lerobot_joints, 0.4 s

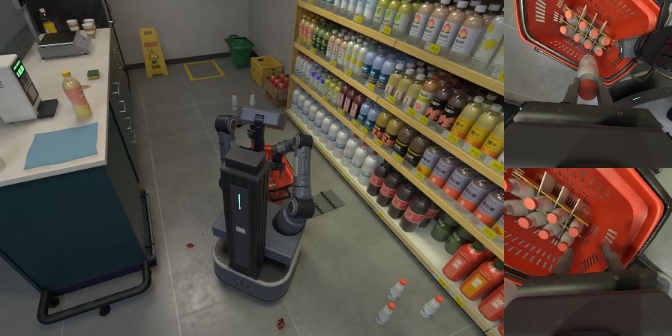R joints -34 59 0 86 -22 49 60, 452 74 371, 0 0 -100, -17 -99 0, 58. L joints -31 18 -30 94 -12 72 -18, 444 228 580, 0 0 -100, -42 -91 0, 31. Torso joints 31. Base. Camera -890 -362 1664, 68 31 -66, 42 -91 0
{"right_j1.pos": -34.3, "right_j2.pos": 59.2, "right_j3.pos": -0.4, "right_j4.pos": 85.5, "right_j5.pos": -22.2, "right_j6.pos": 48.8, "right_j7.pos": 60.3, "right_grip.pos": 53, "left_j1.pos": -31.4, "left_j2.pos": 17.9, "left_j3.pos": -29.8, "left_j4.pos": 94.1, "left_j5.pos": -12.1, "left_j6.pos": 71.6, "left_j7.pos": -18.1, "left_grip.pos": 28, "t1.pos": 31.2, "forward.pos": 0.0, "left.pos": 0.0, "turn_left.pos": 0.0}

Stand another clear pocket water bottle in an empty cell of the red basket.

{"right_j1.pos": -30.2, "right_j2.pos": 43.4, "right_j3.pos": -3.0, "right_j4.pos": 101.4, "right_j5.pos": -21.9, "right_j6.pos": 47.1, "right_j7.pos": 64.7, "right_grip.pos": 53, "left_j1.pos": -31.1, "left_j2.pos": 33.4, "left_j3.pos": -26.7, "left_j4.pos": 77.0, "left_j5.pos": -6.0, "left_j6.pos": 75.4, "left_j7.pos": -12.0, "left_grip.pos": 20, "t1.pos": 31.4, "forward.pos": 0.0, "left.pos": 0.0, "turn_left.pos": 0.0}
